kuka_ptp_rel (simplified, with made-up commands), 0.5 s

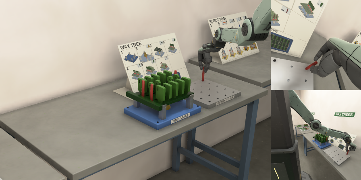R joints 94 36 41 9 -38 -14, 68 -727 76, 0 -5 -100, 8 -100 5, 10, tips 19 36 148, 21 77 150, 8 53 89, -13 48 79. Torso joints 824. Base. Camera 1071 1332 863, -26 -89 -38, -96 28 2

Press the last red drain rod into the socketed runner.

PTP_REL {A1 0.18, A2 -0.28, A3 0.65, A4 0.10, A5 -0.40, A6 -0.18}
GRIP(3.5)
SET_thumb({thumb_x -0.1, thumb_y 3.9, thumb_z 0.0})
SET_index({index_x 0.3, index_y -6.7, index_z 0.2})
